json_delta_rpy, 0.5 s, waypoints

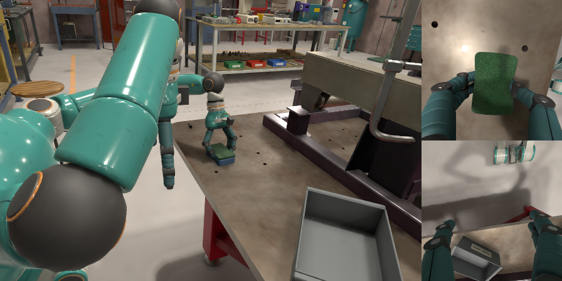R 424 -191 994, 0 0 -100, 0 100 0, 126, tips 0 -75 146, 12 74 147, -12 74 147. L 660 157 781, 9 -28 -96, -96 -27 -1, 44, tips 0 32 146, 12 -29 147, -12 -30 147. Camera 371 -652 1268, 26 85 -46, 96 -27 5

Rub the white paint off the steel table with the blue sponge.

{"right": {"position": {"x": 0.5, "y": -0.5, "z": -0.3}}, "left": {"position": {"x": 8.8, "y": -40.9, "z": -4.1}, "rotation": {"roll": -0.1, "pitch": 0.6, "yaw": -0.1}, "grip": 0.22, "thumb": {"thumb_x": 0.0, "thumb_y": -5.3, "thumb_z": -0.9}, "index": {"index_x": 0.0, "index_y": 5.0, "index_z": -0.8}, "middle": {"middle_x": 0.0, "middle_y": 4.4, "middle_z": -0.1}}}
